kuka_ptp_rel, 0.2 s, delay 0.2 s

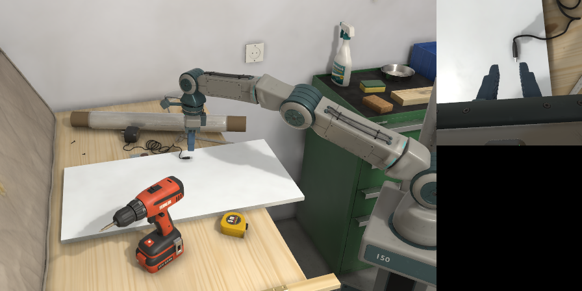R joints 85 65 -18 34 20 80 139, 73 -724 79, 5 -6 -100, -82 -58 0, 29. Torso joints 479. Camera 1103 -43 830, -74 -42 -52, -49 87 0

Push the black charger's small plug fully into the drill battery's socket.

PTP_REL {A1 -0.16, A2 4.46, A3 -0.67, A4 -4.52, A5 -0.53, A6 -2.17, A7 0.82}
GRIP(17.6)
